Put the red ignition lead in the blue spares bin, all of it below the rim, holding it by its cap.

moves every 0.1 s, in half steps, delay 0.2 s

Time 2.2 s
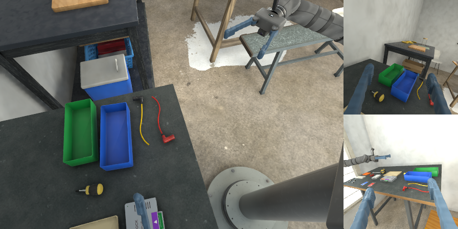C562 R551618375426507433432502574124e673626382 L459612251446507584584496554124e551608135

hold
R490504489503500496500
R474510471505502493500
R453518446509504487500
R435526423512506480500
R422532412517508476500
R417536405518510473460
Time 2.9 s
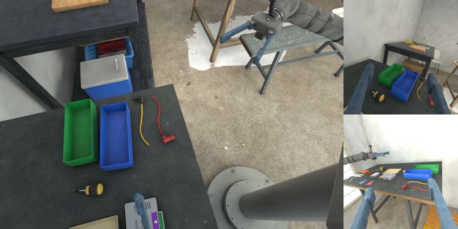C562 R546620369426513434433503575124e672626383 L459612251446507584584496554124e551608135

R414536404518510473460e427496537
R416538404518510473460e408504531
R414540404520512472460e388514523
R415544406521512471474e372520513
R414548409521512471500
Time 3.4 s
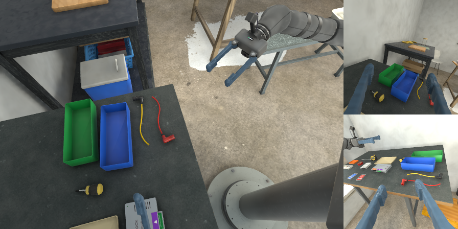C562 R528628349428536441439506579061e658625390 L459612251446507584584496554124e551608135

R415552411523514470500
R415558415524514468500
R417566419526516467500
R421574428526516467500
R430580437526516467500
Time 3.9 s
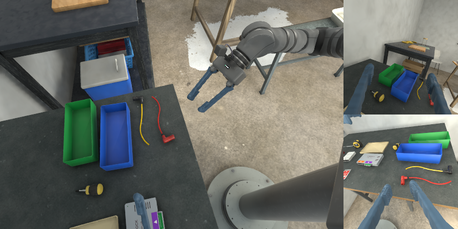C562 R509639329434560455447505585042e628630390 L459612251446507584584496554124e551608135

R443578453524516468500
R457570468522514473500e399472472
R474550484515510481500e433472487
Re465480497
R497510499
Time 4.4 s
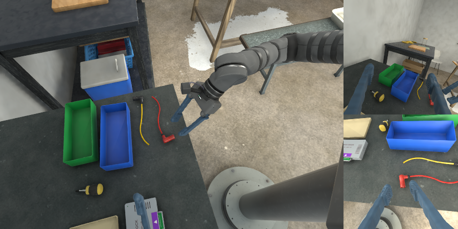C562 R496656318446580474458501591042e598628382 L459612251446507584584496554124e551608135

hold
hold
R497504499
R488522495e494494501
R479544490500498500500e489498496
R474560488
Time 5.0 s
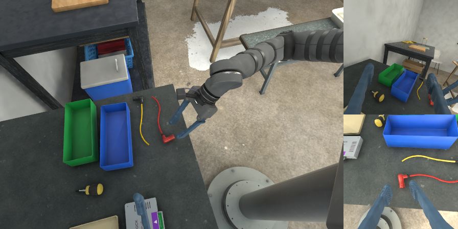C562 R495658318448582476459500591042e594626382 L459612251446507584584496554124e551608135

R474566488
R477558489
R482544491
R489524496
hold
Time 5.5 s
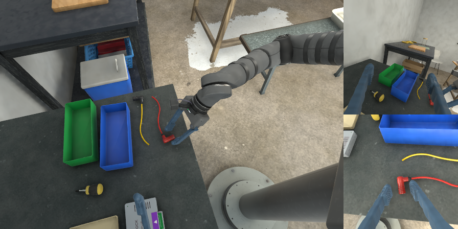C562 R490669315448582476458500591042e592628378 L459612251446507584584496554124e551608135

hold
R500500500500500500460
R500500500500500500460
R500500500500500500460
hold
R499500498500500500474
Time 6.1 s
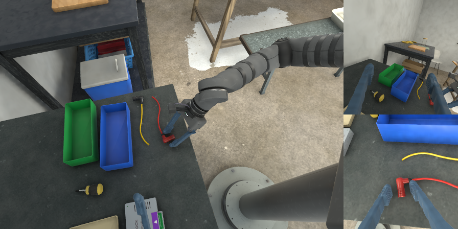C562 R489672315448582476458500591042e592629377 L459612251446507584584496554124e551608135

hold
hold
hold
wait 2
R500482500e493482513
R497458499e480462523
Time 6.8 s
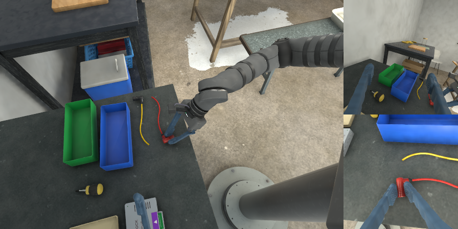C562 R489672315448582476458500591016e592629377 L459612251446507584584496554124e551608135

R489424496e465444524
R479400488499502498500
R457390477498502496500e425422502
R438394466497504495500e408412486
R416410457498504492500
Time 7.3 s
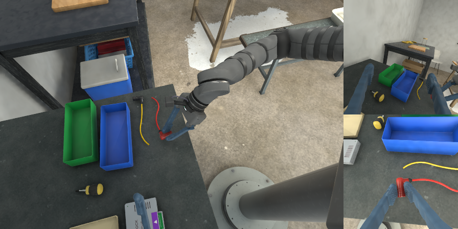C562 R487659314448582476459501591016e587621380 L459612251446507584584496554124e551608135

R402426448496504493500
R391444443496506493500
R385460441497506495500
R382476438498506496500e414442395
R383490440498506496500e423446387
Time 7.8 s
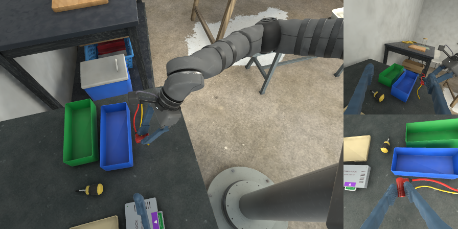C562 R467642304452584476462505592016e566605371 L459612251446507584584496554124e551608135

R398502448
R419508460
R452508475499502503500
hold
hold
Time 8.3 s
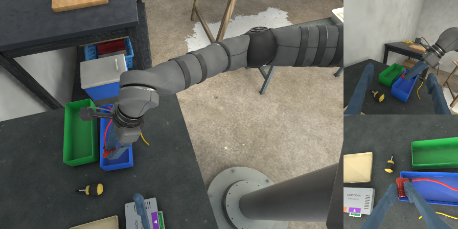C562 R445641292455586476465508593016e550594347 L459612251446507584584496554124e551608135

R498502501
hold
hold
R498518505497500499500
R496536511495500498500
R497558517490500498500
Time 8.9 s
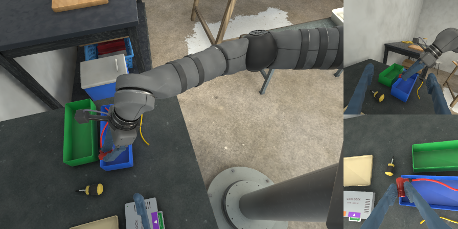C562 R444641291454585476465507593016e548594344 L459612251446507584584496554124e551608135

R496568520488500499500
R496576520
R495576516
R494572510504500503500
R493566504508500503500
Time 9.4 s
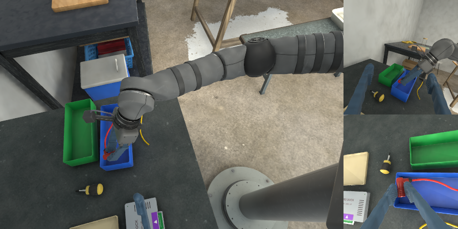C562 R443653295455584471465514593016e550600344 L459612251446507584584496554124e551608135

R494558501510500502500
R496550500510500502500
R496538500
R497530499
R498518501503502501500
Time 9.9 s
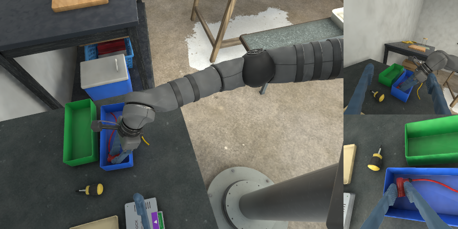C562 R442667296454585474465509593016e551605339 L459612251446507584584496554124e551608135

hold
R500502500
hold
hold
R500500500499500498510
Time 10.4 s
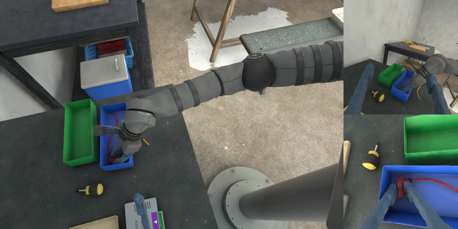C562 R441671296453585476465507593016e551606337 L459612251446507584584496554124e551608135

R500500500499500498509
hold
hold
hold
R500500500
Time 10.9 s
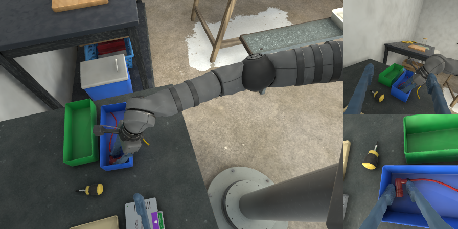C562 R441671296454585476465508593026e551606336 L459612251446507584584496554124e551608135

R500490500
R500474500
R501448502
R504424503
R507404505500500500540
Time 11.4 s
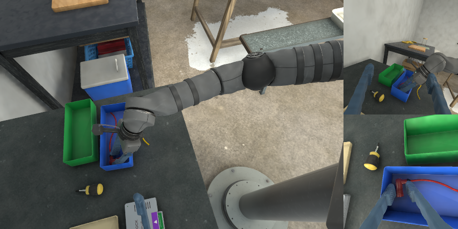C562 R441668296454585476465508593025e551605337 L459612251446507584584496554124e551608135

R513392507500500500540e497460544
R523390511500500500540e504462552
R536394518500498500540
R546410524500498500534
R549428527
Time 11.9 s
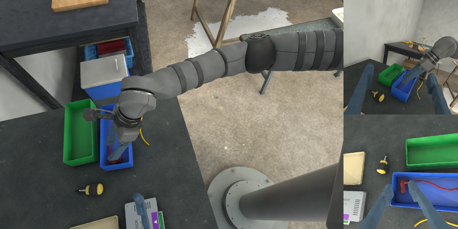C562 R444647297453585476465507594049e550598346 L459612251446507584584496554124e551608135

R542452521499500498500
R527474513
hold
hold
hold
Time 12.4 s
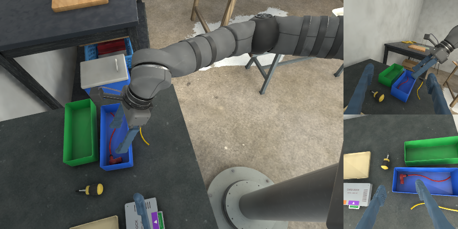C562 R452634301453585476465507593071e554593359 L459612251446507584584496554124e551608135

hold
hold
hold
hold
hold
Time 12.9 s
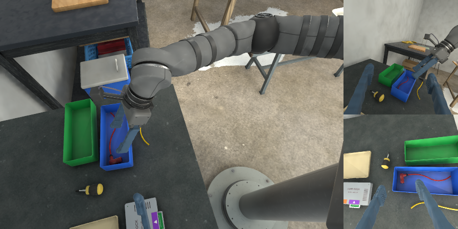C562 R452634302453585476465507593071e554593359 L459612251446507584584496554124e551608135

hold
hold
hold
hold
hold
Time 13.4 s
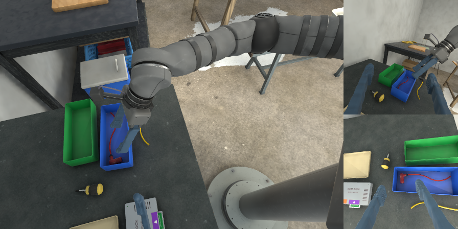C562 R452634302453585476465507593071e554593359 L459612251446507584584496554124e551608135

done
